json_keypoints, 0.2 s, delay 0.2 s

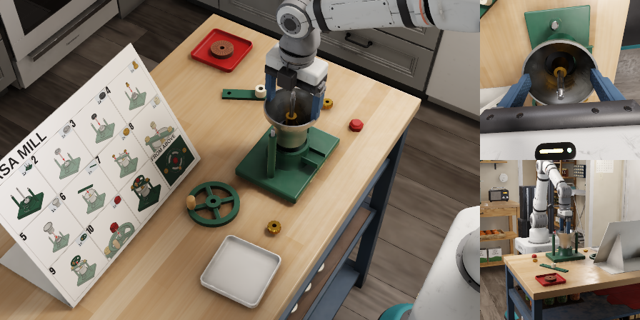R 536 -17 171, 1 1 -100, -100 4 0, 91. Base. Camera 142 834 1116, 33 -55 -77, -86 -52 0
{"arm": {"points": [535.3, -17.9, 290.7, 591.3, -19.0, 170.9, 480.5, -14.7, 170.4]}, "base": [0.0, 0.0, 0.000]}

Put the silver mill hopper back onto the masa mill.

{"arm": {"points": [535.2, -17.6, 275.9, 597.0, -18.9, 156.3, 474.8, -14.1, 155.6]}, "base": [0.1, 0.0, 0.000]}
